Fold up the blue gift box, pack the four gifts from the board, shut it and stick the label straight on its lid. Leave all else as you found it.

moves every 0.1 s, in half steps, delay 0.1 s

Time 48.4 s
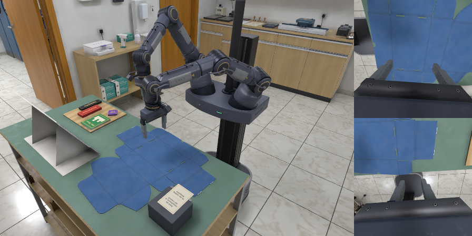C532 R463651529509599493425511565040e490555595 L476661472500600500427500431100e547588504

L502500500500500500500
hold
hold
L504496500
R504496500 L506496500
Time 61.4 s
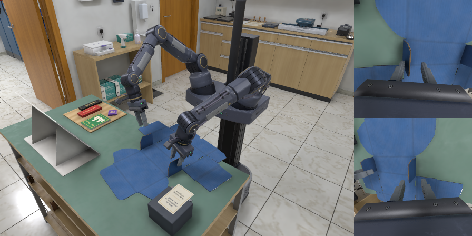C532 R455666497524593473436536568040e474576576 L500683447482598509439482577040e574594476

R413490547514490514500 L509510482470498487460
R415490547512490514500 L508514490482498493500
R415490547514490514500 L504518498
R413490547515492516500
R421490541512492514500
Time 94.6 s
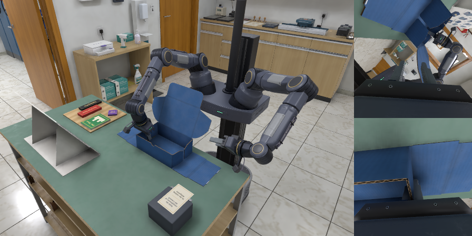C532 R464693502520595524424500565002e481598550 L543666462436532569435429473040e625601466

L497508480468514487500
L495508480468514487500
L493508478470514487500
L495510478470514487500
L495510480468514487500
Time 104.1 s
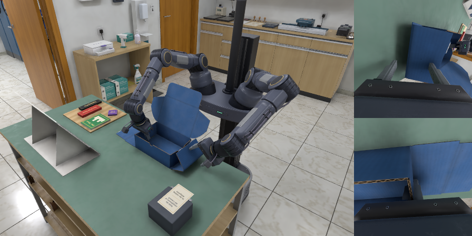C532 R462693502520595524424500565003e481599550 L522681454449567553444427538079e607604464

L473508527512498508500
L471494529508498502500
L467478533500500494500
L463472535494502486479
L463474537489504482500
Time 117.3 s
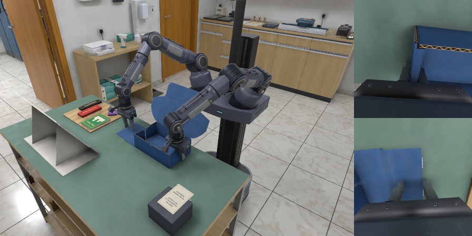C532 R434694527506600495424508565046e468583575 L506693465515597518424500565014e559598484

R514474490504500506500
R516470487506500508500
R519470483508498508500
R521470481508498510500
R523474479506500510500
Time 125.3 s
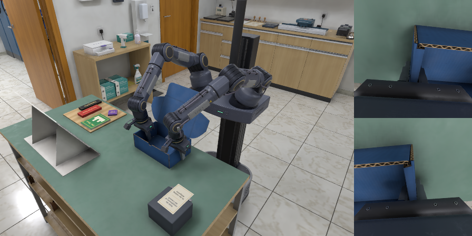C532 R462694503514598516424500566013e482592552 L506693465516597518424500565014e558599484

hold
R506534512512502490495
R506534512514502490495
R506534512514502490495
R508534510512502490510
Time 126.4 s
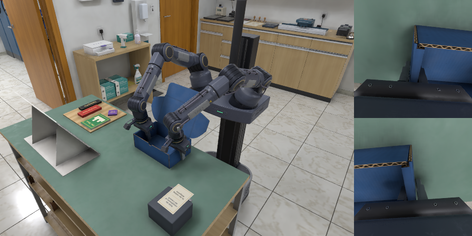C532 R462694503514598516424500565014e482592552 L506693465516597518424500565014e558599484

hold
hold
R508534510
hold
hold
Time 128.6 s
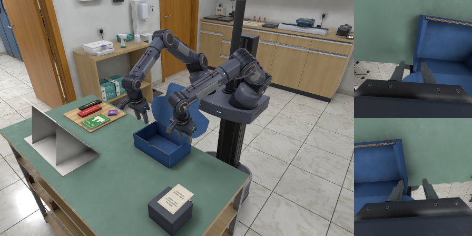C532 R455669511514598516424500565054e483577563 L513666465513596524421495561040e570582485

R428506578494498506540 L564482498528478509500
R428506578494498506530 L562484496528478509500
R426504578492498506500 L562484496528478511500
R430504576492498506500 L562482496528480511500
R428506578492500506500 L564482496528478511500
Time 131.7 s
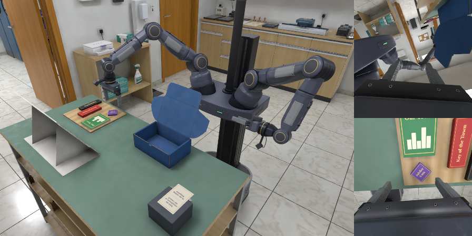C532 R406671562500600500422500562110e467575595 L574660502424501564441457431064e644587479

L502500502
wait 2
B504500500
B516498499
B532496498
B544495497
B551494496
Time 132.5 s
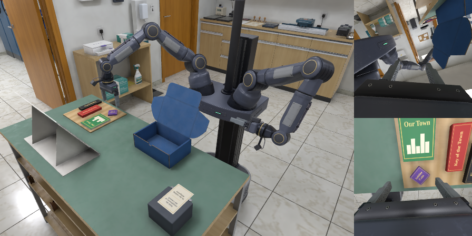C532 R400671557500600500422500563110e458575587 L568660496424501565441457431064e635587471

B552494497
B544495497
B531496498
B516498499
hold
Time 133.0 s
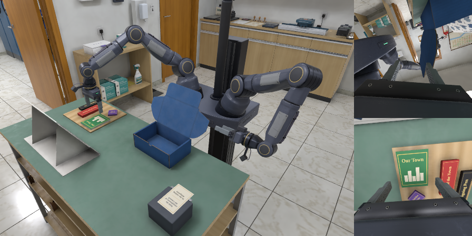C532 R382672543500600501423500563110e443575575 L550660480425501566440457432064e619587457

hold
L500500500
hold
hold
hold
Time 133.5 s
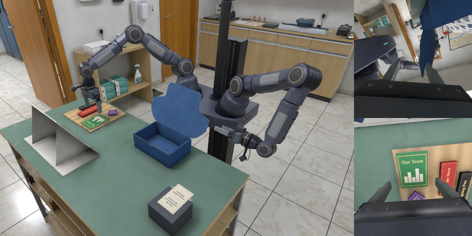C532 R382671543500600500423500564110e443575575 L550660480424501566440457432064e619587457

hold
R502534500504500508500
R502568496510500514500
R502578496508500512500
R500570498504500506500
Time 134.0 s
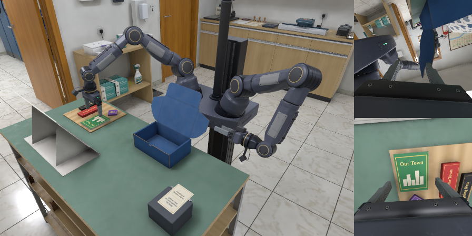C532 R382681542494600505423492563110e442578570 L550660480424501566441457432064e619587457

R500552502502500502500
R500534502
R496514506
R492504510498500500500
R494504508492500492500
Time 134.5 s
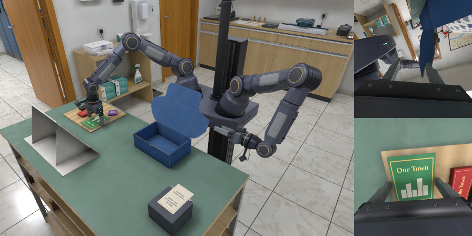C532 R382691543493600506423490563110e439583569 L550660480424501566441457432064e619587457

R498508504488500486500
R500506502490500488500
hold
hold
hold
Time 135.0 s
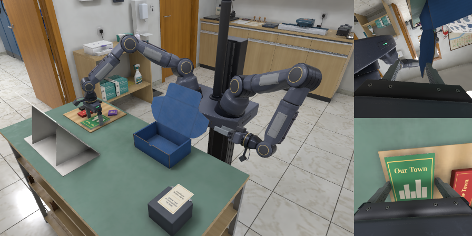C532 R381692543500600499423500563110e437586573 L550660480424501566440457432064e619587457

R500498502500500500484
hold
hold
hold
hold
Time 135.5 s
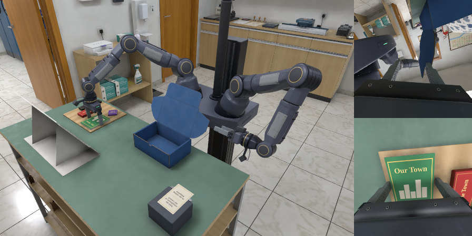C532 R381692543500600500423500563110e437586573 L550660480424501566440457432064e619587457

hold
hold
hold
R516458499
R532418493500498502500
R553418480500486502500
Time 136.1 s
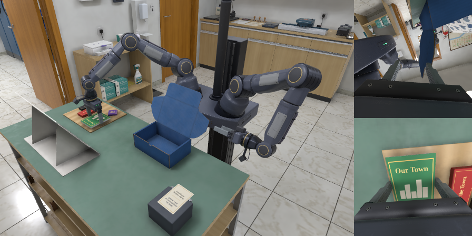C532 R383687543500600499423500563104e438584573 L550660480425501566440457432064e619587457

R569448470502474498500
R577466462502466498500
R577476460500464500500
R577480460500464500500
R579482457500462498500
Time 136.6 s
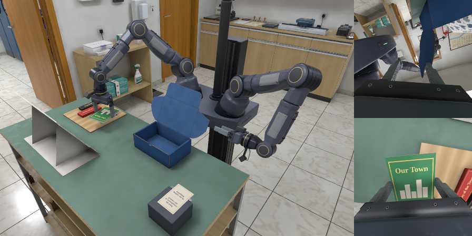C532 R404675532499600500407499537104e450567574 L550660480425501566440457432064e619587457

R579482457500462498500
R577482460500464500500
R579480459500462500500
R577480460500462500500
R579482459500462500500
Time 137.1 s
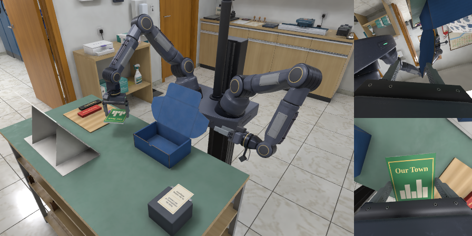C532 R425670521499600500400499502104e457561572 L550660480425501566440457432064e619587457

R577482460500464500500
R577480460500464498500
R577482460500462498500
R577482460500462500500
R577482462500464500500
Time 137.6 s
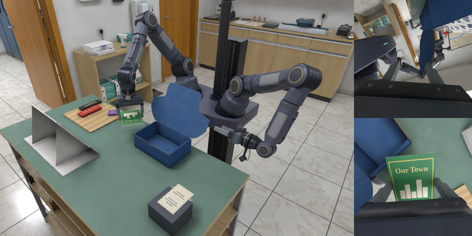C532 R444666510500600500404500471104e462559570 L550660480425501566441457432064e619587457

R579484459500464498500
R579492457500462498500
R579502457498462500500
R577512460498462500500
R575522462500462500500
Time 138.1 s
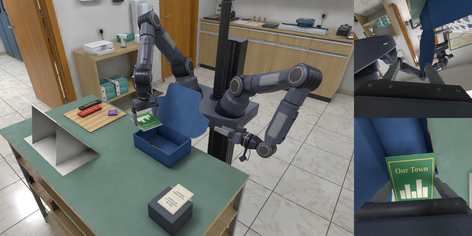C532 R467665497500600500423500436104e467559560 L550660480424501566441457432064e619587457

R567528466500466500500
R541518481500480500500
R514504496
R500498502
hold
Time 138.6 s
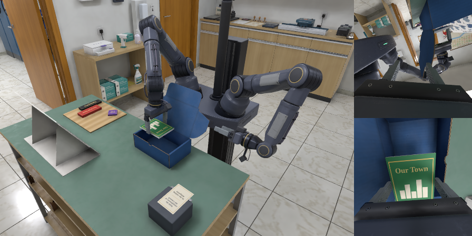C532 R476669492500600500434500425104e468561553 L550660480424501566441457432064e619587457

hold
hold
R498498504 L498498502
hold
R498498504
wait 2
R521506471
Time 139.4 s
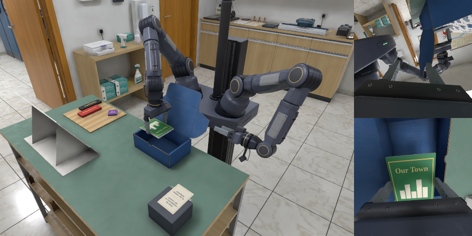C532 R476669492500600500434500425104e468561553 L550660480424501566441457432064e619587457

R540520443498498500500
R534548451
R517572475
R506584494
R502580500
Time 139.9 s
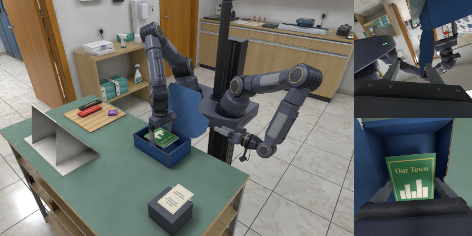C532 R482681483500600500435500424104e470571538 L550660480424501566441457432064e619587457

R500562502
R498540502500500500510
R500518504
hold
hold
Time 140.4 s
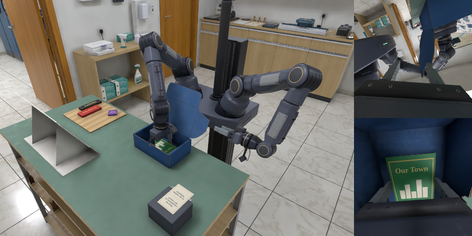C532 R482693482500600500435500424104e470576533 L550660480424501566441457432064e619587457

hold
hold
R498454502
R498410502
R496392506
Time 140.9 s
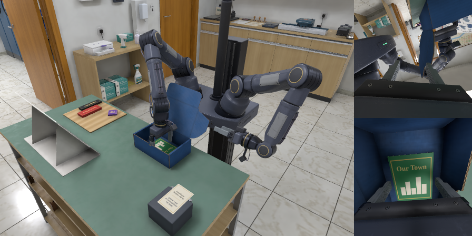C532 R482684482500600500435500424110e470571538 L550660480425501566441457432064e619587457

R488398514500502500500
R467412529500510500500
R445428544500518500460
R430450556500526498460
R420464563500530498460
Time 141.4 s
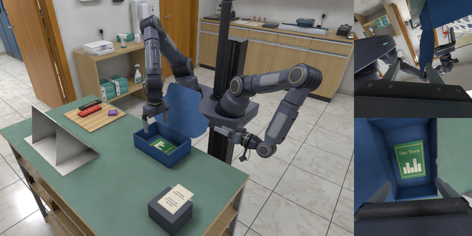C532 R471662491500600499426499433110e468560556 L550660480425501566441457432064e619587457

R416482565502532500500
R416492565502532500463
R416502567500532500500
R416508567500532500500
R416510565500532502500
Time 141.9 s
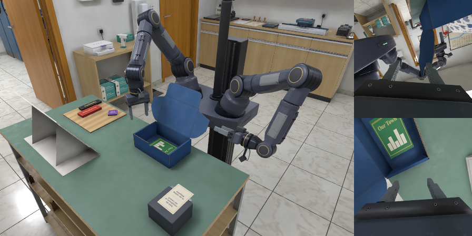C532 R451661506500600500410500456070e465557568 L550660480424501566441457432064e619587457

R416508563500530502500
R418508565500530500500
R416508565500532500500
R416510565500532500500
R414510567500532500500
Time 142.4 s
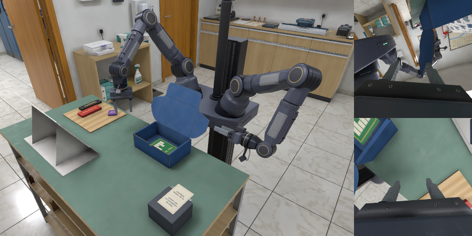C532 R426664525500600500401500487065e460558578 L550660480424501566441457432064e619587457

R416510567500530500500
R416510567500532502500
R416510565500532502500
R418508563500530500500
R416508565500532500500
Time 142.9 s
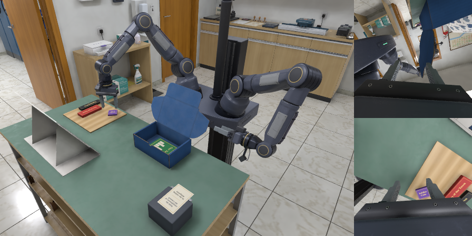C532 R403667542500600500401500516065e453563582 L550660480424501566441457432064e619587457

R416510567500532500500
R416510567500532502500
R416510565500532502500
R416508565500532500500
R418508565500530500500
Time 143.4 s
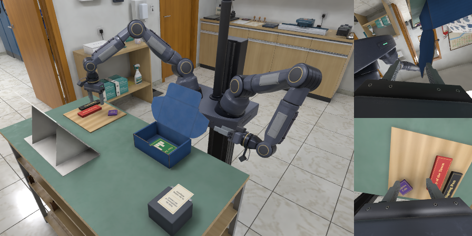C532 R382669558500600500409500543065e446570584 L550660480424501566441457432064e619587457

R418510565500530502500
R422510561500530502500
R455504535500518500500
R484500515
hold
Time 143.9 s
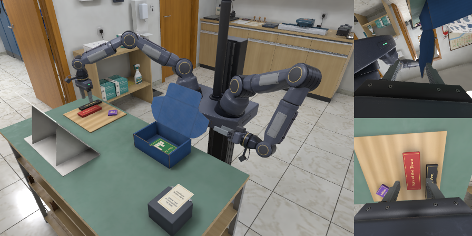C532 R364671571501600500421501562065e436584586 L549660480424501566440457432064e619587457

R504498500500500502500
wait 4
R502498500
hold
R502498500
R502498500
hold
hold
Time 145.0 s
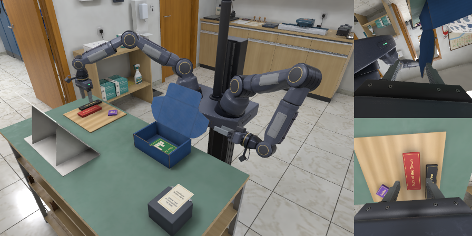C532 R364671571500600500421500562065e436584586 L550660480424501566440457432064e619587457

R502536500
R502572500500502500500
R504586500
R502572502
R502556502
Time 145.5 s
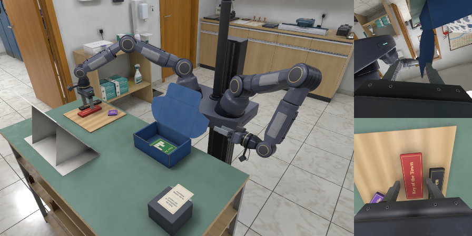C532 R365687571500600500422500562065e432591585 L550660480424501566440457432064e619587457

R502536500
R502516500
R502504502
hold
hold
R500498500500500500479
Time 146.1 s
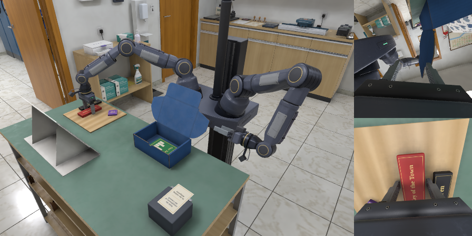C532 R365693571500600500422500562065e431594584 L550660480424501566440457432064e619587457

hold
R502498502
R502498502
hold
hold
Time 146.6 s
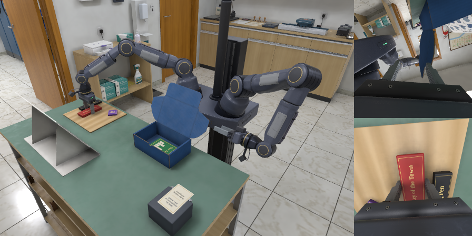C532 R365693571500600500422500562054e431594584 L550660480424501566440457432064e619587457

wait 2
R514458496
R532420489500498500500
R553418472500488500500
R571446458500478500500
R578466445500470500500 L502500500
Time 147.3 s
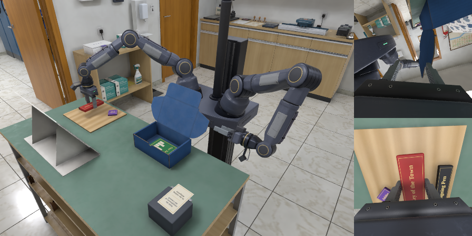C532 R373679566500600500418500558054e437583585 L550660480425501566441457432064e619587457

R584476441500466498500
R586482439500466498500
R584482441500466500500
R586482439500464500500
R584482443500466500500
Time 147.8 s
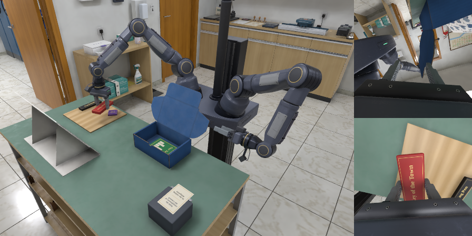C532 R395674550499600500404500529054e448568583 L550660480425501566440457432064e619587457

R584482443500468498500
R584482441500466498500
R584482441500466500500
R586482439500466500500
R584482441500466500500
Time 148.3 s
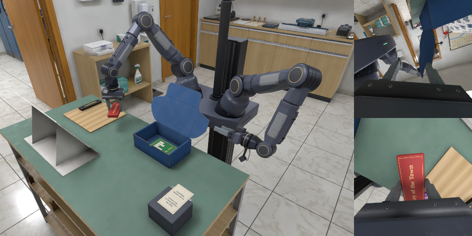C532 R420669532500600500400500494054e458559579 L550660480425501566440457432064e619587457

R584482441500466498500
R584482441500466498500
R582484443500466500500
R586484441498466500500
R584484443498466500500
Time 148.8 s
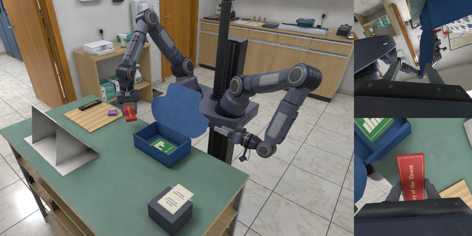C532 R443665516500600500407500463054e463557574 L550660480425501566441457432064e619587457

R586486441500466500500
R584490441500466500500
R584502441500466498500
R580514443500466498500
R580524443500466500500
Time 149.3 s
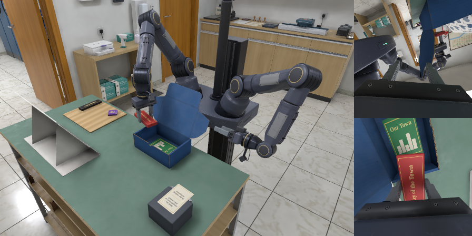C532 R466665500500600501424500435054e467558562 L550660480424501566441457432064e619587457

R576526448498468500500
R547518468498480500500
R518506491
hold
hold
